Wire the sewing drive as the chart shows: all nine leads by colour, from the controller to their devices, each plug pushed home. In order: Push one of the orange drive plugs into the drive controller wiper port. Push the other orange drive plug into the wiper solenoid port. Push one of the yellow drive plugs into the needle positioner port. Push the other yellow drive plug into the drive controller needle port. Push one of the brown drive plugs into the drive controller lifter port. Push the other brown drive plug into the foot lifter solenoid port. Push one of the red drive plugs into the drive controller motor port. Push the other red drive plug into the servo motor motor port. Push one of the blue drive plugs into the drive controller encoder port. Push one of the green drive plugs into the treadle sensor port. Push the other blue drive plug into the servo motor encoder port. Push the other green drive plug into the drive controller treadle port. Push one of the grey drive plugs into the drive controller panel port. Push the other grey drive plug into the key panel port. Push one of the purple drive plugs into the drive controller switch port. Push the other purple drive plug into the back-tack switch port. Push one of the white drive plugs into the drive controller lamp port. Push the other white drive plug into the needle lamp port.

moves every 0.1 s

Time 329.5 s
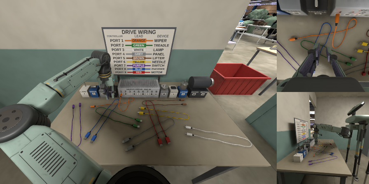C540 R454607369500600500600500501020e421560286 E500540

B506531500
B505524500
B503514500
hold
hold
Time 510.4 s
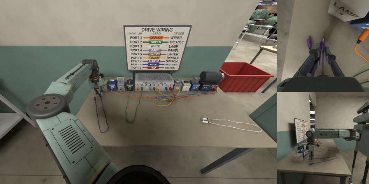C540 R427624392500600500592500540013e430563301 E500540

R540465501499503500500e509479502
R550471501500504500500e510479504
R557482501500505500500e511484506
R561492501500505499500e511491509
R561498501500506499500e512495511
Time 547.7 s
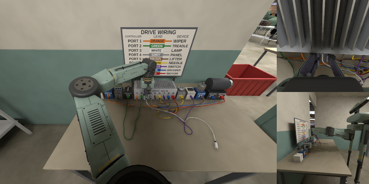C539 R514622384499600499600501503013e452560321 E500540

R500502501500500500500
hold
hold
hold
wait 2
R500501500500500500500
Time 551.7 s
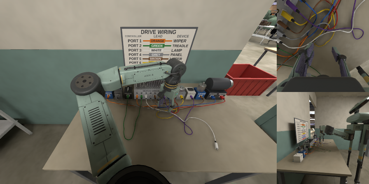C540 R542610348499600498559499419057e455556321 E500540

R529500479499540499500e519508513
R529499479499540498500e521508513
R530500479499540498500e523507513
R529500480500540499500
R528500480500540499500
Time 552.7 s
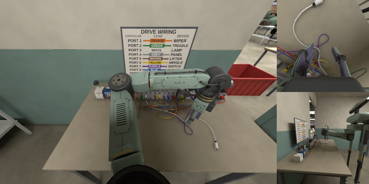C540 R572610327500600497429498430057e483563334 E500540

R529500480500540499500e534506506
R528500480500539499500e532508505
R529500479500540498500e535506503
R530502478500539498500e533506502
R531504477500538499500e533492498
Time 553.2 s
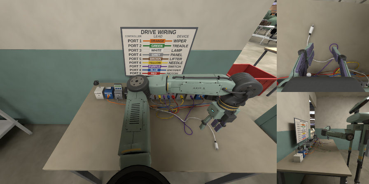C540 R589610314500600497400500503057e501567336 E500540

R530509477500530499500e532489496
R527513478500521499500e529499497
R521515483500512499500e521507499
R514513489
R507508494500501499500
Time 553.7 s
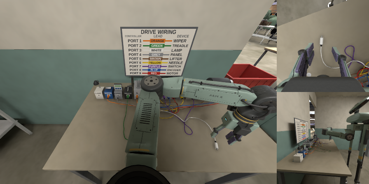C540 R600617305499600498405500531057e515566335 E500540

R504504496
hold
hold
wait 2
R501505501496501501471
R502512503493503503500
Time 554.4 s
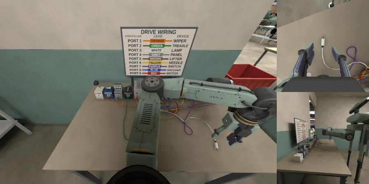C540 R601617305500600497405501531057e516568335 E500540

R502520504492504504500
R502524504492504503500
R501522502e501514501
R500517501498501500500e501507500
R500510500500500500500
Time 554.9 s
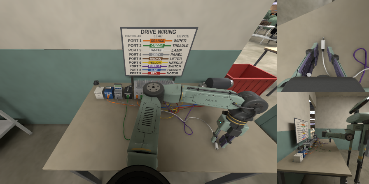C540 R602628306495599485407500536028e517576335 E500540

R500505500
R500502500
hold
hold
R501501502
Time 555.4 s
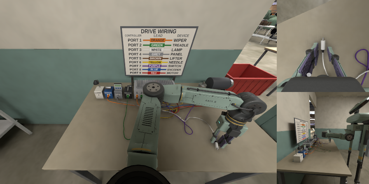C540 R602629306495599485407500536028e517576335 E500540

R501502503
R501502502
hold
R500501501
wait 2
R500501501501500500472
hold
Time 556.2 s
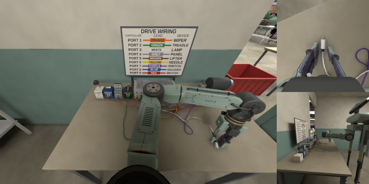C540 R602630307495599486407500536027e517576336 E500540

hold
hold
hold
hold
hold
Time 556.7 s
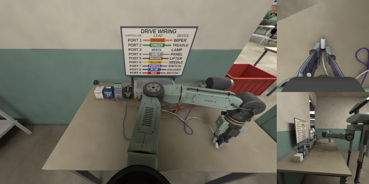C540 R602630307495599486407500536013e517576335 E500540

hold
hold
hold
hold
hold
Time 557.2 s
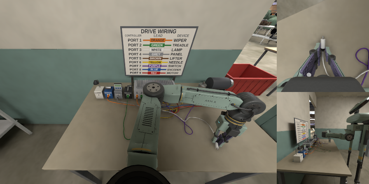C540 R602630307495599486407500536013e517576335 E500540

R500492500504500498500
R498483501508499497500
R487473505509496497500
R474469510508492498500e471476502
R461469515504488499500e457478502
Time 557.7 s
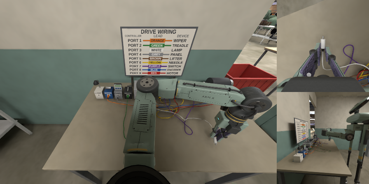C540 R597620309500600498405500531013e510569336 E500540

R453472517501485500500e450484500
R448479518499481501500e446490497
R446486518499476501500e443493494
R446493518498472501500e443498491
R447498518498469501500e443500487
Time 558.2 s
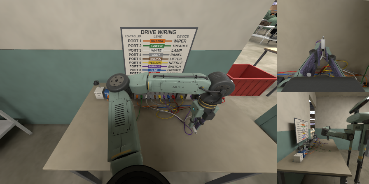C540 R567611320501600498401501486013e481564334 E500540

R447501519498468501500e442500482
R448501518498468501500e445502479
R447501518498468500500e445502474
R448501518498469500500e449502471
R448501518498468500500e452502468
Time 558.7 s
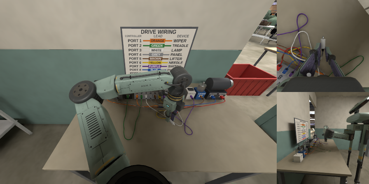C540 R538611330503600496426500433013e451565321 E500540

R448500518498468500500e454502465
R449500518499469499500e460503464
R448501518500469499500e462503461
R448501518500468500500e466502461
R449501518499469500500e471503463
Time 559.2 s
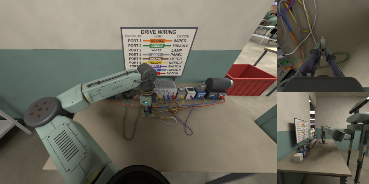C540 R513611338508600497471500404013e429567300 E500540

R448501519499469499500e476502464
R447501519500468499500e478500463
R448500518501468499500e482501466
R447500518501468500500e486500470
R448501518500469500500e489499474
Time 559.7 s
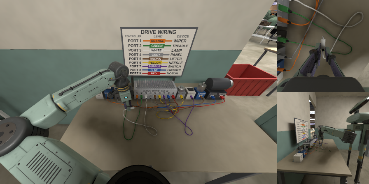C540 R482612349510599503535499406013e418568282 E500540

R447501519501468499500e491498475
R448501519502468499500e493499479
R448500518501469500500e494499482
R447500518501469500500e496498486
R448501519502468500500e497498488
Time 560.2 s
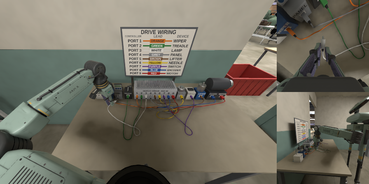C540 R453612359509599510581499442013e414567271 E500540

R447501519502468500500e498498491
R447501519502469500500e500496497
R447503520502468501500e500498499
R453507520502471501500e501500504
R467517521502480501500e502505510
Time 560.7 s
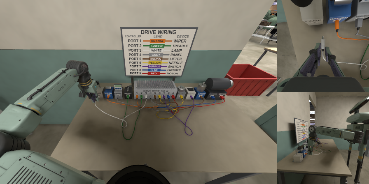C540 R426615369502599516600499494013e414567270 E500540

R483524520501490501500
R496521517
R501514513
R502508508
R501504504
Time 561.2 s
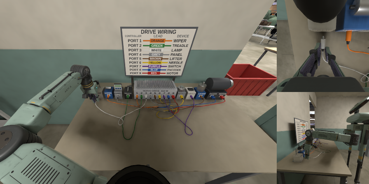C540 R424623376500599516600500499013e415571276 E500540

R501501502
hold
hold
R500500500
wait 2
R500500501500498500500
R499499502500497500500
